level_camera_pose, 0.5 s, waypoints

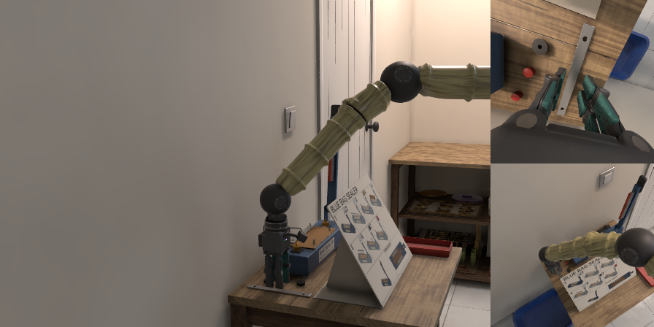R 69 650 1599, 0 100 0, -43 0 -90, 33. Base. Camera 691, -1 19 98, 100 3 0
R517663650500600500457500410033 B500500500

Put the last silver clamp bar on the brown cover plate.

R517668650500600500457500410033
